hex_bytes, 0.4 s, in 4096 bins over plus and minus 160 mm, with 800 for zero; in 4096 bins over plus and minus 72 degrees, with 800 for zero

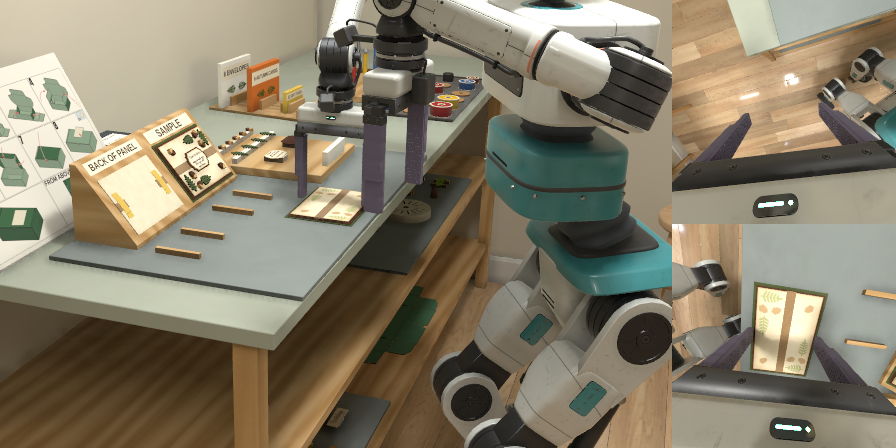R 6 592 1697, 0 100 0, -95 0 32, 112. L 86 419 1230, 0 100 0, 44 0 90, 126. Base. Camera 626, 1 36 93, 100 -2 0

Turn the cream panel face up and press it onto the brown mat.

80080081380080080012280080080080080080003D800800800
